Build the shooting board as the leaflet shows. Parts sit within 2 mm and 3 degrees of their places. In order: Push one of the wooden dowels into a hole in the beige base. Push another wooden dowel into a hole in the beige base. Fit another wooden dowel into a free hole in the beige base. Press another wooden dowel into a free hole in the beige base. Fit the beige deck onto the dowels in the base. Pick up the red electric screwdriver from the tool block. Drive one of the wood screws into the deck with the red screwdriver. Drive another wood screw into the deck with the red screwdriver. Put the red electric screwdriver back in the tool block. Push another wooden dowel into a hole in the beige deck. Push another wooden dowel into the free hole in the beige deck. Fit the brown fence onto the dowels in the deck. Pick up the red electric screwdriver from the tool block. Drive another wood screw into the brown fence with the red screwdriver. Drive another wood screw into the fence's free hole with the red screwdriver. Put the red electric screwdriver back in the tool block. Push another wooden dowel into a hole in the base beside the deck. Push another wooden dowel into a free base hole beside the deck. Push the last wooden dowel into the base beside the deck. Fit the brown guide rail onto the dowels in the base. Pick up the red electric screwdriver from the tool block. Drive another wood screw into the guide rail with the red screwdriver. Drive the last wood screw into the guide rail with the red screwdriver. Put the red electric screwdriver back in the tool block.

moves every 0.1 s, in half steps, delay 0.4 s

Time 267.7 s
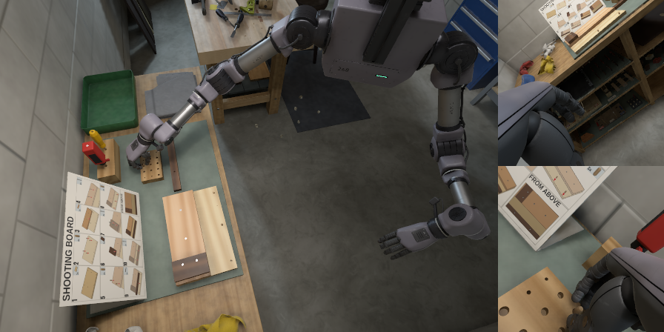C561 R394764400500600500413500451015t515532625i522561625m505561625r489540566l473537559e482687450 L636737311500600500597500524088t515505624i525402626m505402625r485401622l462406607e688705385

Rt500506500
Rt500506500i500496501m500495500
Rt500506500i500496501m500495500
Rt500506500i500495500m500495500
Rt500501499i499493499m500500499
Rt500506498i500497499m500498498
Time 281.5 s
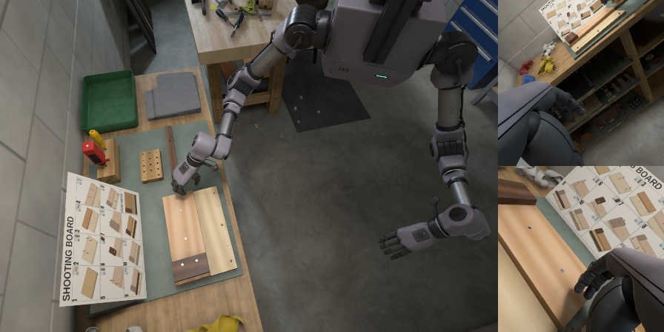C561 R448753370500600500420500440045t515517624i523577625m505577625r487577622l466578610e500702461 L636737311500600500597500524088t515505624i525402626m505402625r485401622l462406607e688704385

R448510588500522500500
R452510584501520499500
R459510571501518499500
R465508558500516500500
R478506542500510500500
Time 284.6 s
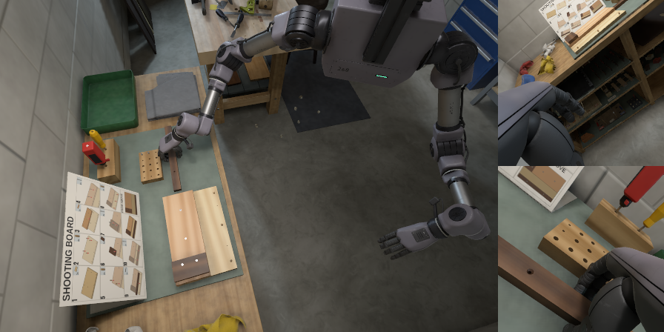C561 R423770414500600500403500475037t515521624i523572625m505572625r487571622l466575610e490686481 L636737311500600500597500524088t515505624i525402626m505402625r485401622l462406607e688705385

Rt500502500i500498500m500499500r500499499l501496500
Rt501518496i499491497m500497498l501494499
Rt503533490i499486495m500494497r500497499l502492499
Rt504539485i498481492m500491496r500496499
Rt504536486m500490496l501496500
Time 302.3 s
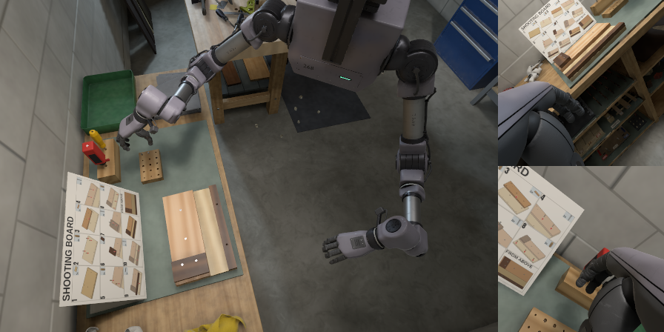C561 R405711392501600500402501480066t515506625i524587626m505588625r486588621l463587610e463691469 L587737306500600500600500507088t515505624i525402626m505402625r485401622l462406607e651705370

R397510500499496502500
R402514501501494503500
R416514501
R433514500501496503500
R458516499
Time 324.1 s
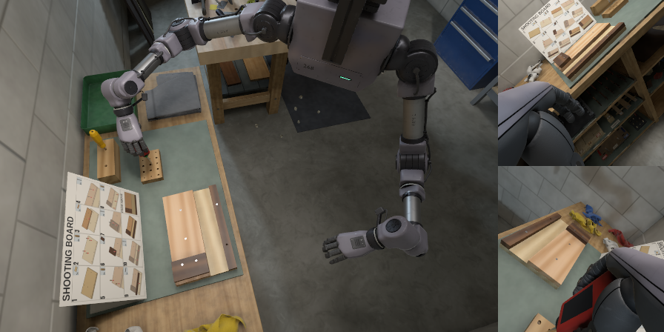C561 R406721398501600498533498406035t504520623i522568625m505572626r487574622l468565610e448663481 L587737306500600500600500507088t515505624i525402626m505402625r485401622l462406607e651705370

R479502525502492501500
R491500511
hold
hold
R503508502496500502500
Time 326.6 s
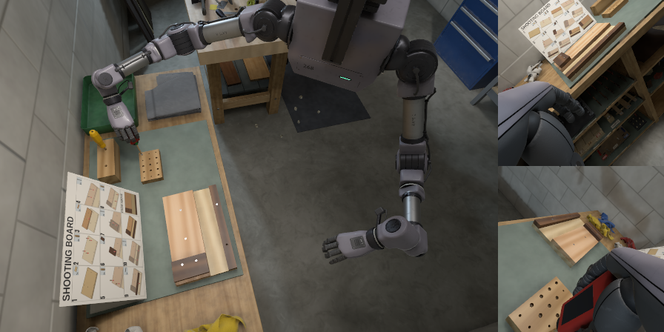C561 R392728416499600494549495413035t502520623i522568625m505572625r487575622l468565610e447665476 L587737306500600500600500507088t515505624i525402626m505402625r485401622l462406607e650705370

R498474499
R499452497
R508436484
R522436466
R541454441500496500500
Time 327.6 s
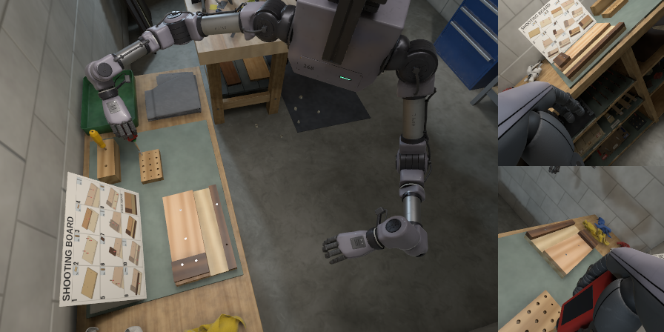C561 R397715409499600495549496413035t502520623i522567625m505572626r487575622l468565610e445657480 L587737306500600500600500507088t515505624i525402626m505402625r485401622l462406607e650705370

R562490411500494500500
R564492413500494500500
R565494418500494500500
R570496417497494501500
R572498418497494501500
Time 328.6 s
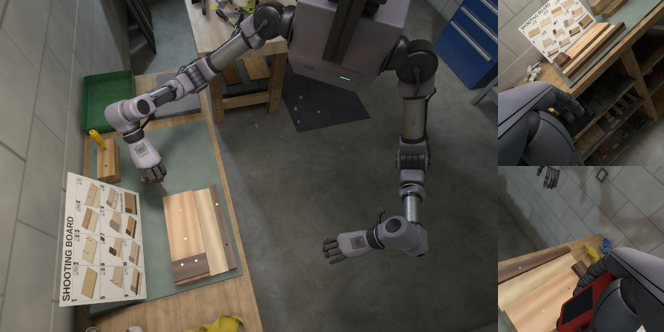C561 R432711363501600494559495420035t502520623i522567625m505572626r487575622l468565610e459687446 L587737306500600500600500507088t515505624i525402626m505402625r485401622l462406607e650705370

R584506433500492500500
R584506436499494502500
R584508440499494502500
R585508438500494500500
R585508438500494500500
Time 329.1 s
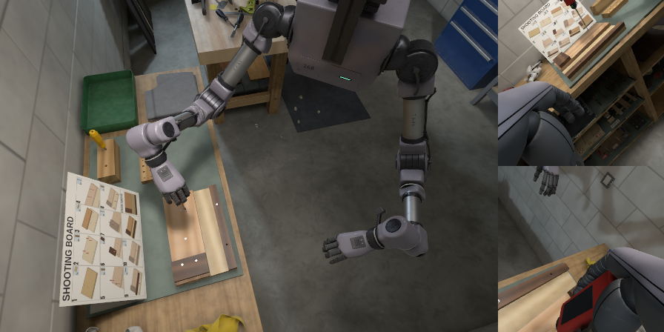C561 R453712343501600495563495422035t503520623i522568625m505572626r487575622l468565610e476696424 L587737306500600500600500507088t515505624i525402626m505402625r485401622l462406607e650705370

R583508442
R570506450498496499500
R555504459498496499500
R537500472499496502500
R526500481
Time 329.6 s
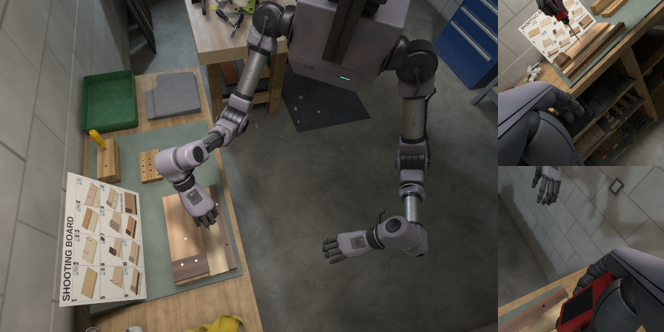C561 R476715326501600495567496426035t503520623i522568625m505572626r487575622l468565610e497697407 L587737306500600500600500507088t515505624i525402626m505402625r485401622l462406607e650705370

R513500491
hold
hold
hold
hold
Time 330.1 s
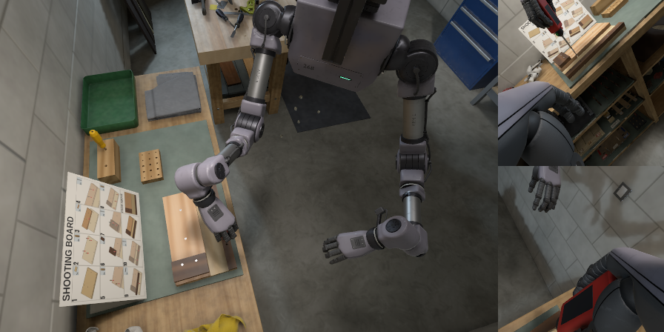C561 R490716316501600495570496428035t503520623i522568625m505572626r487575622l468565610e509695399 L587737306500600500600500507088t515505624i525402626m505402625r485401622l462406607e650705370

R500506500
R501514498
R501514498
R500510500
R500508500
R500508500
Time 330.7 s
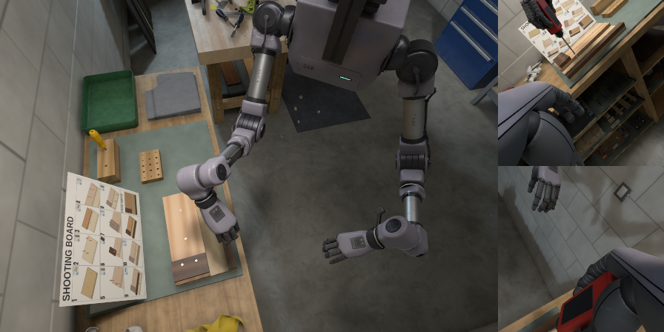C561 R490717316501600495570496428035t503520623i522568625m505572626r487575622l468565610e509695399 L587737306500600500600500507088t515505624i525402626m505402625r485401622l462406607e651705370

R498508499
R498506499
R500504500
hold
hold
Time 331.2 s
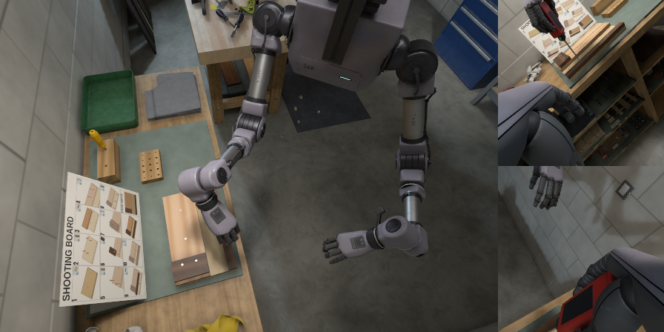C561 R491721316501600495570496428035t503520623i522568625m505572626r487575622l468565610e510696400 L587737306500600500600500507088t515505624i525402626m505402625r485401622l462406607e651705370

R498496499
hold
hold
R500504500
R500512500
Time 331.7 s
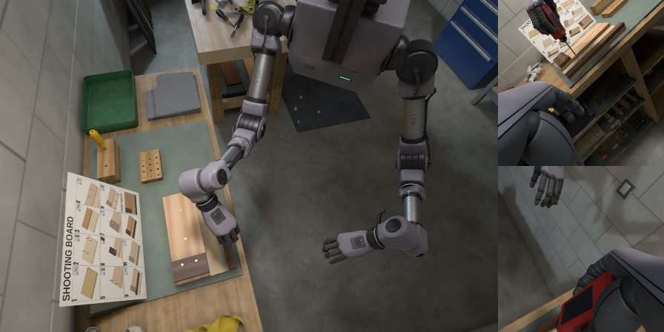C561 R491722316501600495570496428035t503520623i522568625m505572626r487575622l468565610e510696400 L587737306500600500600500507088t515505624i525402626m505402625r485401622l462406607e651705370

R500516500
R501516503
R501518506
R501518506
R502520508
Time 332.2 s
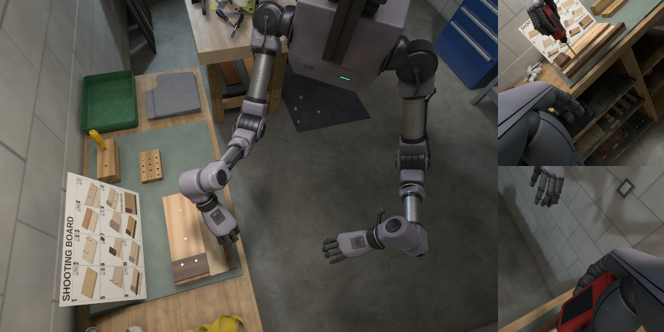C561 R491723316501600495570495428035t503520623i522568625m505572626r487575622l468565610e510696400 L587737306500600500600500507088t515505624i525402626m505402625r485401622l462406607e651705370

R503524509
R503524509
R502524508t516538488
R502526508
hold
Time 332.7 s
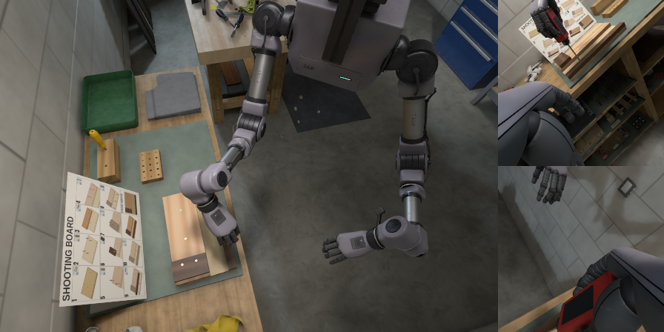C561 R491726316501600493570495428034t502520623i522567625m505572625r487575622l468565610e511698402 L587737306500600500600500507088t515505624i525402626m505402625r485401622l462406607e650704370

hold
R503526509
hold
hold
R503526507
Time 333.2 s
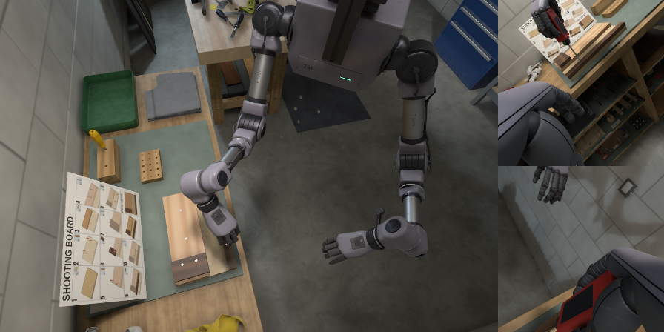C561 R490726316500600493570495429035t505520623i522568625m505572625r487574622l468565610e511698402 L587737306500600500600500507088t515505624i525402626m505402625r485401622l462406607e650705370

hold
R503526509
R503526509
hold
hold
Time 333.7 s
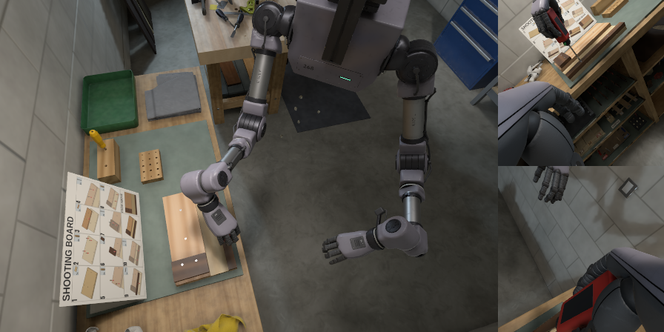C561 R491727316500600493570495429035t505520623i522568625m505572625r487574622l468565610e511698402 L587737306500600500600500507088t515505624i525402626m505402625r485401622l462406607e650705370

R502526508
hold
hold
R505526508
hold
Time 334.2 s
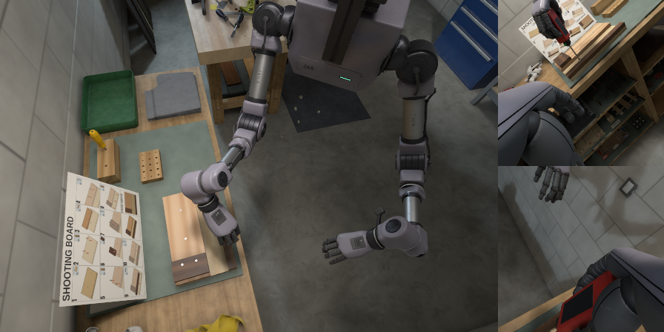C561 R491727317500600493570495429035t505520623i522568625m505572625r487574622l468565610e511698402 L587737306500600500600500507088t515505624i525402626m505402625r485401622l462406607e651705370

hold
R502526508
hold
R502526508
hold
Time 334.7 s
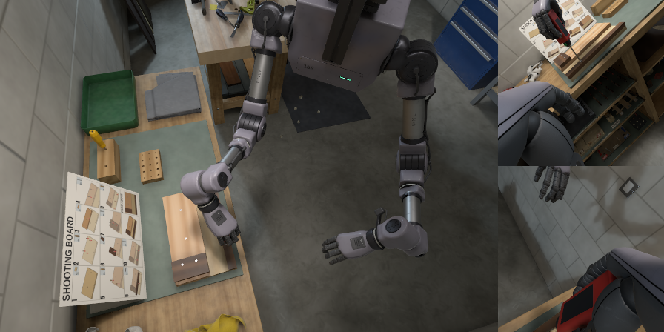C561 R491728316500600493570495429035t505520623i522568625m505572625r487574622l468565610e511698402 L587737305500600500600500507088t515505624i525402626m505402625r485401622l462406607e651705370

hold
R503526507
R503526507
R503526509
R503526509
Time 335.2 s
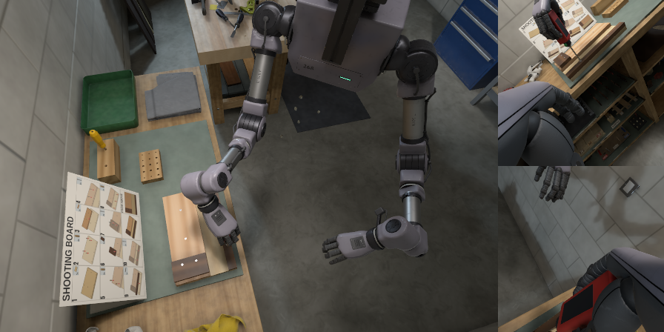C561 R491728317500600493570495429035t505520623i522568625m505572625r487574622l468565610e511698403 L587737305500600500600500507088t515505624i525402626m505402625r485401622l462406607e651705370

hold
R503528507
hold
hold
hold
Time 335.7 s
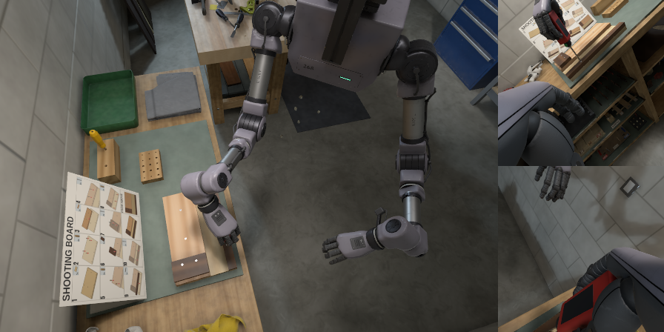C561 R491729317500600493570495429035t504520623i522568624m505572625r487574622l468565610e511699403 L587737306500600500600500507088t515505624i525402626m505402625r485401622l462406607e651705370

hold
hold
hold
hold
hold
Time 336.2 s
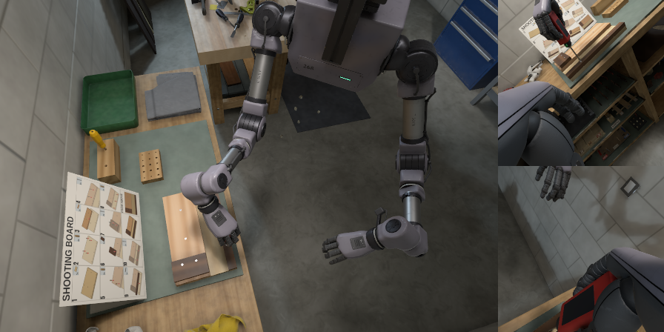C561 R491729316500600493571495429035t503520623i522567624m505572625r487575622l468565610e511698402 L587737305500600500600500507088t515505624i525402626m505402625r485401622l462406607e651705370

R501518506
R501510503
R500504500
R499500497
R499492497
R499484497
R500466500501502498500t510538487i498481494
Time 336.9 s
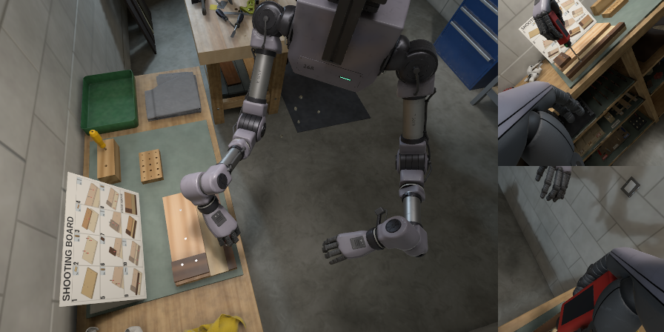C561 R491729316500600494571495429035t503520623i522567624m505572625r487575622l468565610e510698402 L587737306500600500600500507088t515505624i525402626m505402625r485401622l462406607e651705370

R496452502501502498500
R482454510500508500500t506538487i498479494r500496499
R466468519500516500500
R450484530501526498500t506537487
R437492535501534498500
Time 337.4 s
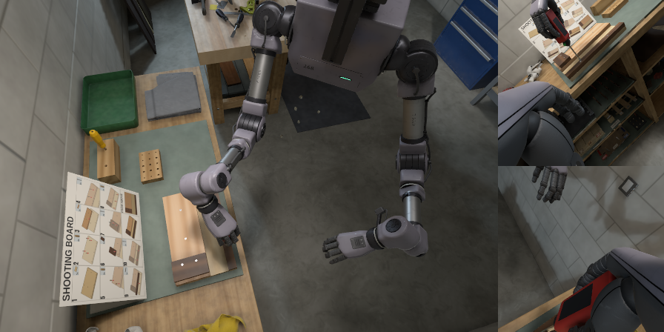C561 R491725316501600495570496428036t509520624i523570625m505572626r487573622l468565610e510697401 L587737306500600500600500507088t515505624i525402626m505402625r485401622l462406607e651705370

R429496540500536500500
R425496542499538502500
R424496544500538500500t506537488
R426496540500536500500
R426496540500536500500
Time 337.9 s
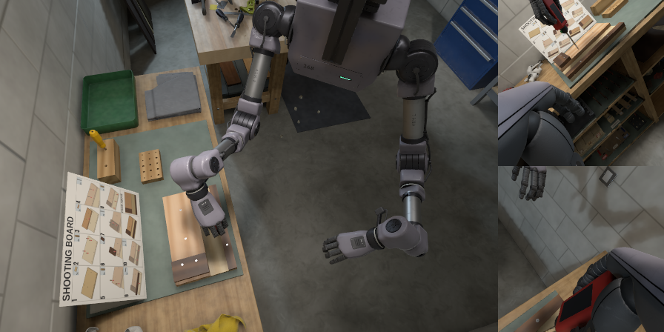C561 R480718322501600495555495417035t506521623i522569625m505573626r487574622l468565610e504699406 L587737306500600500600500507088t515505624i525402626m505402625r485401622l462406607e651705370

R424496544500538500500
R425496542501538503500
R425496542501538503500
R425496542500538500500
R424496544500538500500
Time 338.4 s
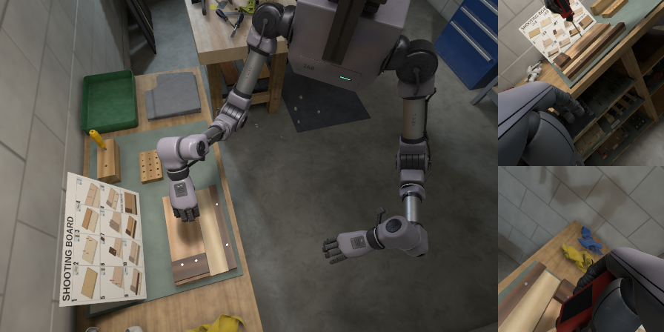C561 R460717333499600495523495403035t504521623i522568625m505573626r487574622l468565610e492704420 L587737306500600500600500507088t515505624i525402626m505402625r485401622l462406607e651704370

R425496542499536502500
R426496540502536501500
R425496542502538501500t507537488r501495499
R426494540499538502500
R424496544499538502500
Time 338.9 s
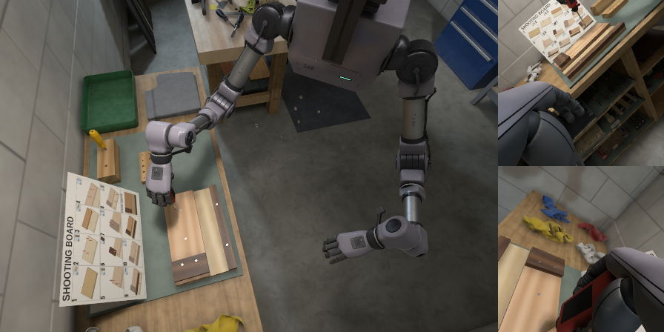C561 R440716345497600496488495401035t504521623i522568625m505573626r487574622l468565610e481703433 L587737306500600500600500507088t515505624i525402626m505402625r485401622l462406607e651705370

R425494542500536500500
R424496544502538501500
R425496542502538501500
R428496542502536501500
R425494542501538503500
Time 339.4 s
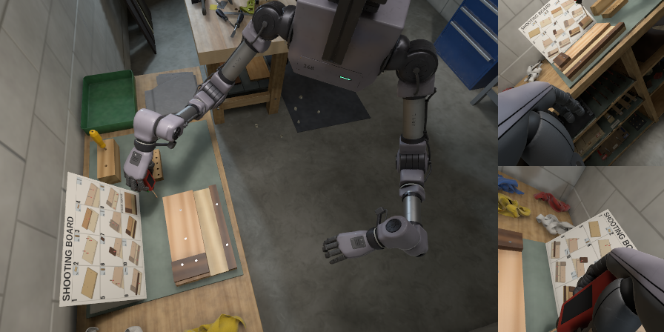C561 R419716356496600497454495411035t503521623i522568625m505573626r487575622l468565610e472699443 L587737306500600500600500507088t515505624i525402626m505402625r485401622l462406607e651705370

R423494541501538503500
R426496540500538500500
R425494542500538500500
R425496542502536501500
R423494541501538503500
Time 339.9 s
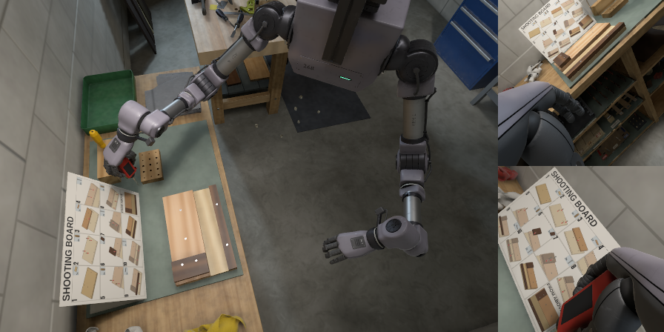C561 R399715368495600499426496433035t503521623i522568625m505573626r487575622l468565610e465694448 L587737306500600500600500507088t515505624i525402626m505402625r485401622l462406607e651705370

R425494542501538503500
R428496542502536501500
R429496540502536501500
R439494532502530501500
R450496525502524501500
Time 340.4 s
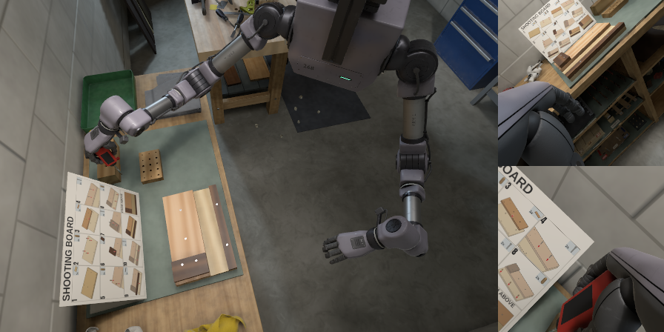C561 R379714380495600500408496462035t503521623i522568625m505573626r487575622l468565610e460688445 L587737306500600500600500507088t515505624i525402626m505402625r485401622l462406607e651705370

R468496517502518501500
R479498510502510501500
R491498503
R497498501500502500500
hold
